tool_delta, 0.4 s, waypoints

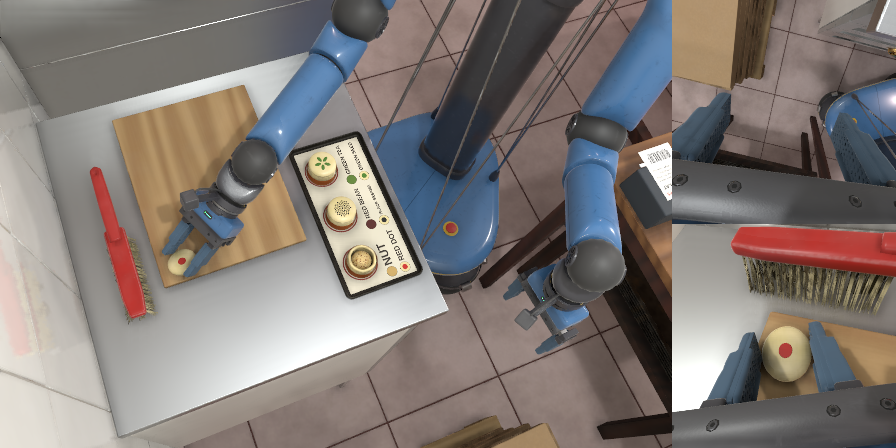R -165 1054 349, -56 60 -57, -72 0 69, 46. L 436 1004 243, -5 99 -12, -41 9 91, 94. Base. Camera 1986, 9 92 37, 99 -10 0

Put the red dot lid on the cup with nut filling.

R504477468500500500499 L500500500
